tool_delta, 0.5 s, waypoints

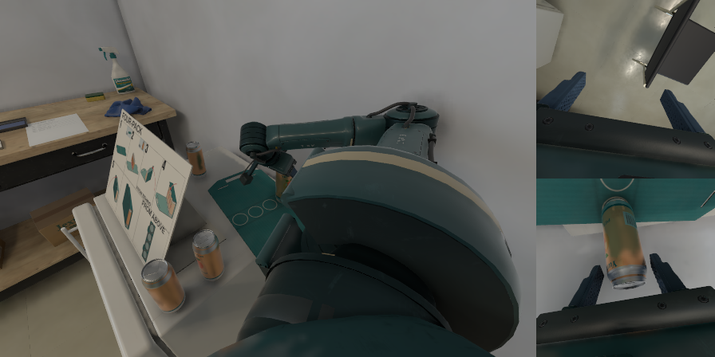R 49 391 538, 38 78 50, -79 -1 62, 69. L -569 210 -409, 0 100 0, -45 0 -89, 110. Base. Head -63 38. Camera 505, 0 61 79, 100 0 0

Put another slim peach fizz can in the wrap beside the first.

R489541436490505485516 L500500500 B500500500 E501500
